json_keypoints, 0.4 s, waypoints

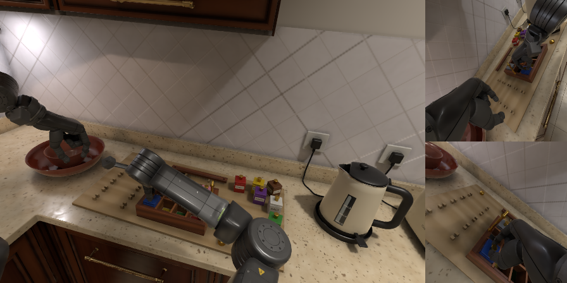R 506 65 87, 0 11 -99, 99 17 2, 3, tips 16 33 124, 17 57 126, 6 45 62, -10 43 56, -22 42 51. L 442 261 223, 0 0 -100, -87 50 0, 14, tips 15 -26 124, 15 -68 125, 7 -43 74, -10 -40 66, -22 -39 59. Base. Camera 46 -227 588, 85 20 -49, 28 -96 8
{"right": {"points": [505.8, 52.3, 206.2, 494.8, 63.3, 86.6, 517.1, 67.1, 87.1], "thumb": [16.3, 33.4, 123.8], "index": [17.0, 56.8, 125.9], "middle": [6.3, 45.4, 62.5], "ring": [-9.8, 43.1, 55.9], "little": [-22.1, 41.9, 51.1]}, "left": {"points": [442.8, 262.0, 343.4, 427.4, 269.9, 223.4, 457.1, 252.9, 223.3], "thumb": [15.1, -26.2, 124.3], "index": [15.0, -67.6, 125.5], "middle": [6.7, -43.4, 73.8], "ring": [-9.8, -39.9, 66.0], "little": [-21.7, -38.7, 59.1]}, "base": [0.0, 0.0, 0.000]}

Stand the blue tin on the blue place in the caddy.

{"right": {"points": [506.2, 52.4, 214.8, 494.0, 63.1, 95.2, 518.6, 67.3, 95.7], "thumb": [16.1, 31.2, 123.9], "index": [16.7, 58.9, 125.9], "ring": [-9.9, 43.3, 55.7], "little": [-21.5, 41.1, 50.7]}, "left": {"points": [442.9, 262.0, 343.4, 427.3, 270.0, 223.4, 457.4, 252.8, 223.3], "thumb": [15.0, -25.9, 124.5], "index": [14.9, -67.3, 125.4], "middle": [6.6, -43.5, 73.2], "ring": [-9.8, -39.9, 65.9], "little": [-21.3, -38.8, 59.0]}}
